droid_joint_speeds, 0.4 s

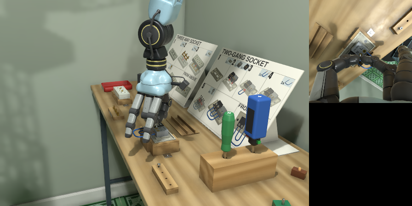R joints 25 76 16 117 52 -20 98, 508 -63 85, 1 0 -100, -98 -19 -1, 1, tips 0 -14 158, 30 108 169, 0 10 160, -30 108 169. Torso joints 885. Camera -110 -606 459, 70 62 -35, 66 -75 0

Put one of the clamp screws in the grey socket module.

[0.01, 0.02, 0.01, -0.01, -0.01, -0.01, 0.00, 1.00, 0.000, 0.000, 0.000, 0.000, 0.000, 0.000, 0.000, 0.000, 0.000, 0.000, 0.000, 0.000, 0.000]
